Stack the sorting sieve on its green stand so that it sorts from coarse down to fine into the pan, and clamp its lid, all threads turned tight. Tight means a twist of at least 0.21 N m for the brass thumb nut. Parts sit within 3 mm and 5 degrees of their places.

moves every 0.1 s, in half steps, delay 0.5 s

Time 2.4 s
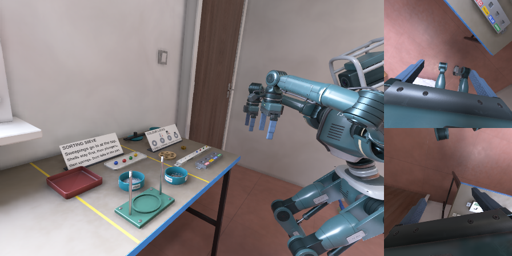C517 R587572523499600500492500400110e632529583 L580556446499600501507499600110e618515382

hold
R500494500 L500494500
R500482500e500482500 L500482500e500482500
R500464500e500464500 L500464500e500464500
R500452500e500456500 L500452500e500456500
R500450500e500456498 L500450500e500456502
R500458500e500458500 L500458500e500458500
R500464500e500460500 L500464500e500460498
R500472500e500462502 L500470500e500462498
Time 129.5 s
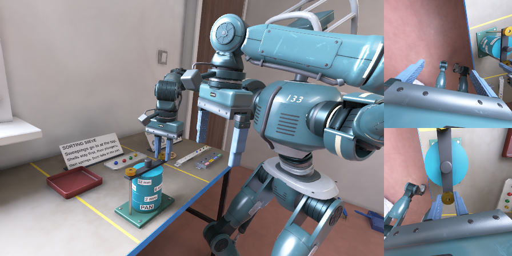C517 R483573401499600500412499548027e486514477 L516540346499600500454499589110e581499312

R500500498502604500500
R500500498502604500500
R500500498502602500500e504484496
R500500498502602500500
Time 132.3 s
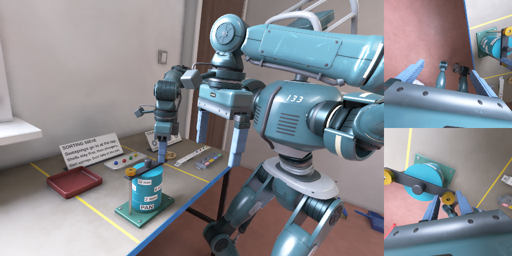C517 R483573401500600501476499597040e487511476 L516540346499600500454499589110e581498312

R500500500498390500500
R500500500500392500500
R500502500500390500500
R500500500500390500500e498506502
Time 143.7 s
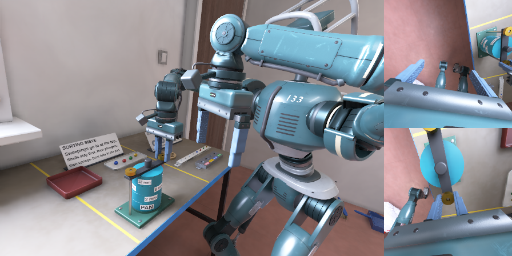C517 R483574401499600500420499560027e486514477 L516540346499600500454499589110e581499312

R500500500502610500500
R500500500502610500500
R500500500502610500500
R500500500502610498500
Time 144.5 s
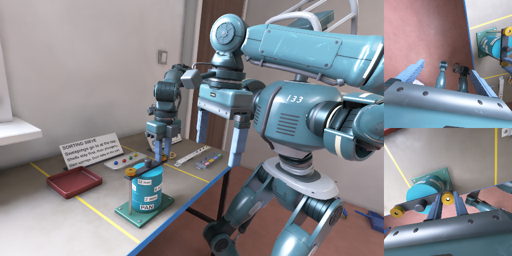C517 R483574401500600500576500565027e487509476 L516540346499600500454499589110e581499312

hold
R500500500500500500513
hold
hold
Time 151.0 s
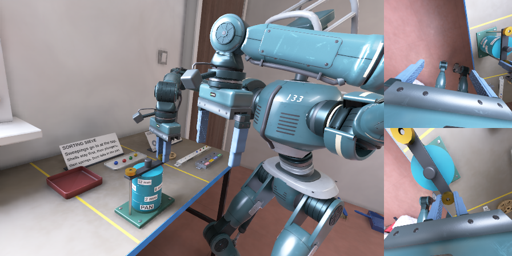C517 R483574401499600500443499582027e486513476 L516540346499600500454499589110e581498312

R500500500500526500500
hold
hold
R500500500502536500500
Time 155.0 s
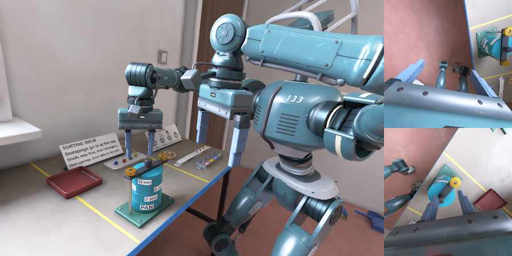C517 R469563379500600500407500464046e491513453 L516540346499600500454499589110e581499312

hold
hold
R500500500500500500460
R500500500500500500460
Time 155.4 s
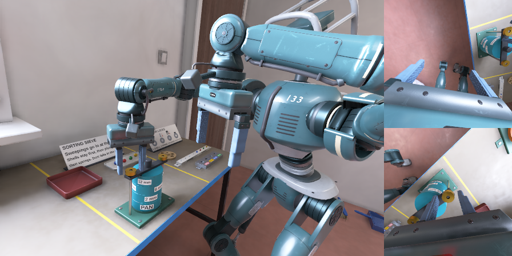C517 R465572373500600500415500447046e493518444 L516540346499600500454499589110e581499312

R500500500500500500460
R500500500500500500467
hold
hold
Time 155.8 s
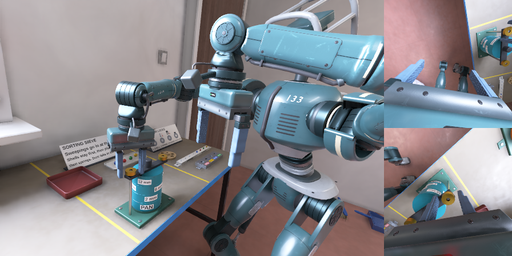C517 R466574373499600500416499446046e493519444 L516540346499600500454499589110e581499312

R500500500500506500500
R500500500500542500500
R500500500500580500500
R500500500500596500500
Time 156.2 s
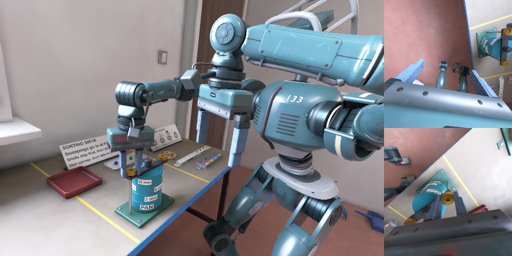C517 R465574373499600500416499446027e493519444 L516540346499600500454499589110e581499312

R500500500500598500500
R500500500500600500500
R500500500502600500500
R500500500502600500500
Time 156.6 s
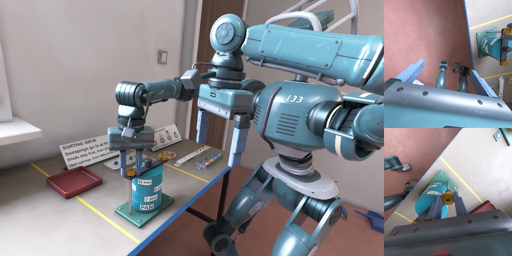C517 R465574373499600500403499474027e493519444 L516540346499600500454499589110e581499312

R500500500500600500500
R500500500500602500500
R500500500502602500500
R500500500502600500500e503492494
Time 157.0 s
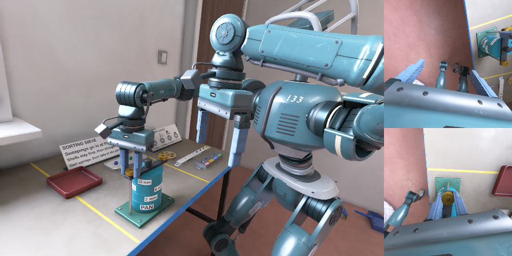C517 R466574373499600500408499538027e493519444 L516540346499600500454499589110e581499312

R500500500502600500500
R500500502502604500500
R500500502500604500500
R500500502502604500500
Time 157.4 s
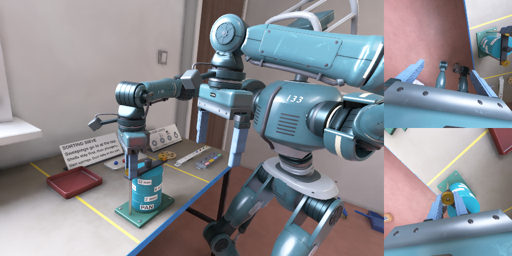C517 R466574373500600500458500591027e493518444 L516540346499600500454499589110e581499312

R498500502502598500500
R498500502502562500500
R500500502500524500500
hold
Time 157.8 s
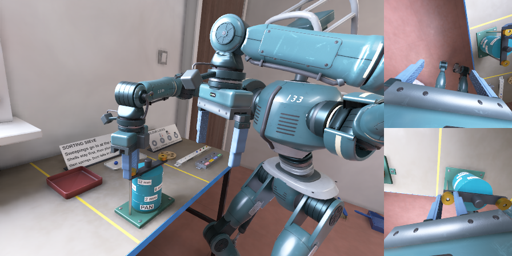C517 R466574373500600500539500592027e494517443 L516540346499600500454499589110e581498312

hold
R500500500502500500517
R500498500
R500490500
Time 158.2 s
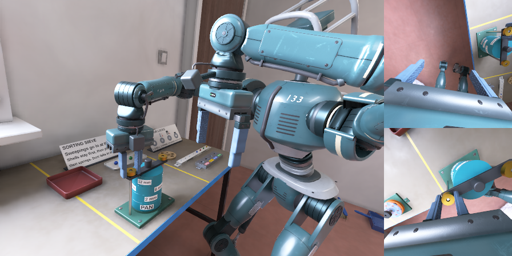C517 R465574373500600500575500566029e494516443 L516540346499600500454499589110e581498312

R502476502500500500505
R503460512
R504448524500500500525
R506438540
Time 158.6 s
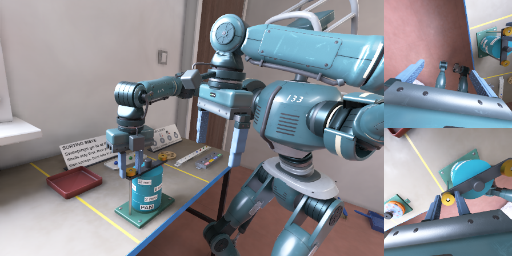C517 R465574373500600501576500565038e494516443 L516540346499600500454499589110e581498312

R510436555500498500535
R511436565
R511438565500500498531e493460571
R510446557
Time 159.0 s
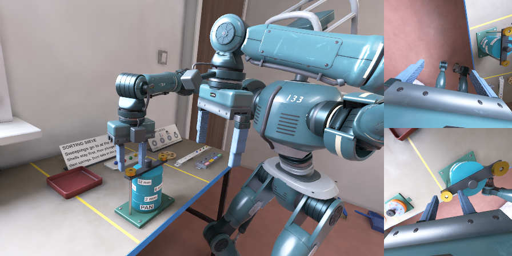C517 R466567375500600501576500565051e494514444 L516540346499600500454499589110e581498312

R509458549500500498518
R508470535
R504480522
R501490510502500500500
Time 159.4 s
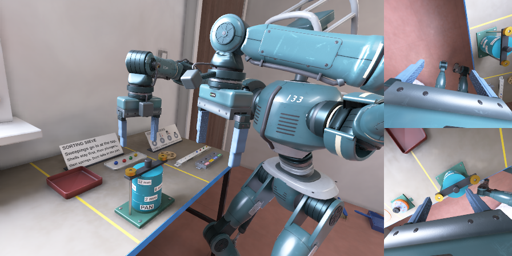C517 R468553388500600500575500566087e491505457 L516540346499600500454499589110e581498312

hold
R500500500
hold
hold
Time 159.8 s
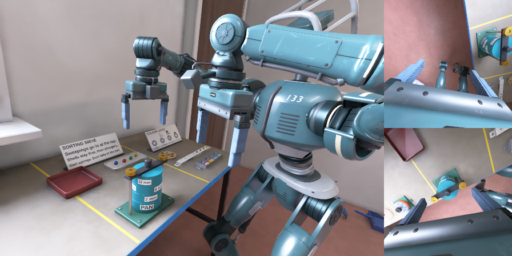C517 R470545397500600500575500566110e490500469 L516540346499600500454499589110e581498312

hold
hold
hold
hold
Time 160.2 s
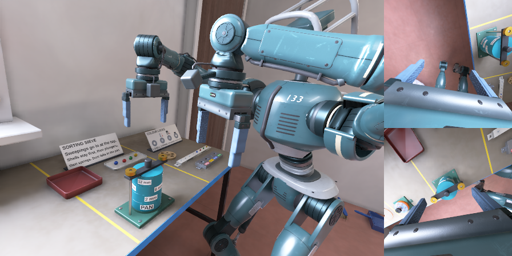C517 R470544398500600501575499566110e491499470 L516540346499600500454499589110e581498312

hold
hold
hold
hold
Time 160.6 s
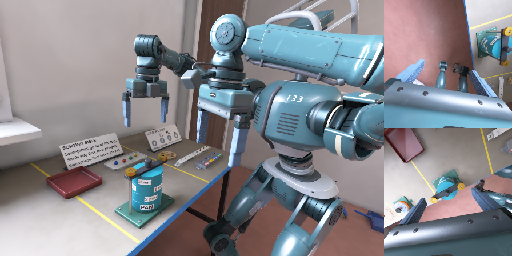C517 R470544398500600501575499566110e491499470 L516540346499600500454499589110e581498312

done
